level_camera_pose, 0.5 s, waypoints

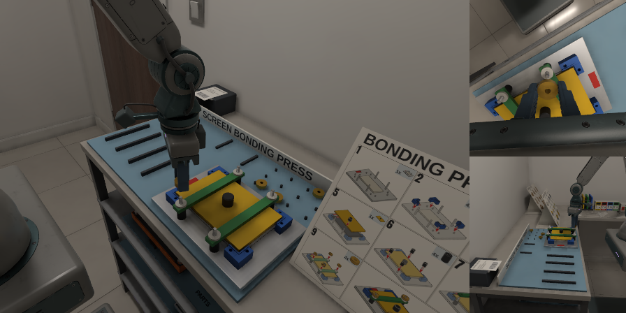R -79 373 439, 0 100 0, -33 0 94, 29. Base. Camera 1323, 4 58 82, 100 -7 0
R480593360500600500467500594029 B500500500

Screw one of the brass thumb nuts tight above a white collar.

R479594359500600500464500593024
